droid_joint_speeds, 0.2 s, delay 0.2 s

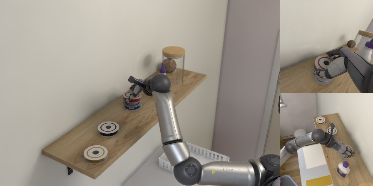R joints 92 -10 -137 84 -75 80 -142, 544 -440 48, 62 -17 -77, -10 -99 14, 69, tips 19 9 105, 18 90 104, 3 91 105, -12 84 103. Torso joints 792. Camera 467 698 663, 3 -88 -47, -100 -3 -1

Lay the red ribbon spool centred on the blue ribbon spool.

[-0.09, -0.05, -0.05, 0.04, -0.07, 0.00, -0.05, 0.33, 0.000, 0.000, 0.000, 0.000, 0.000, 0.000, 0.000, 0.000, 0.000, 0.000, 0.000, 0.000, 0.000]
